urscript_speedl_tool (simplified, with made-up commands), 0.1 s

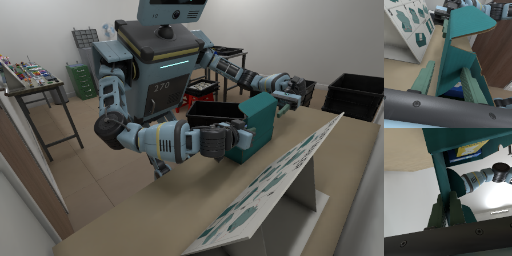R 185 345 564, 70 25 67, -69 0 72, 8. L 308 341 687, -72 23 -65, -67 1 74, 46. Base. Camera 478, -3 50 87, 100 5 0

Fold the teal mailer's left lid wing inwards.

right: speedl(in_tool([0.000, 0.000, 0.000, 0.00, 0.00, 0.00]), a=5)
right: rq_move(255)
left: speedl(in_tool([0.014, -0.026, 0.064, 0.00, 0.00, 0.00]), a=5)
left: rq_move(179)
set_base([0.000, 0.000, 0.00])
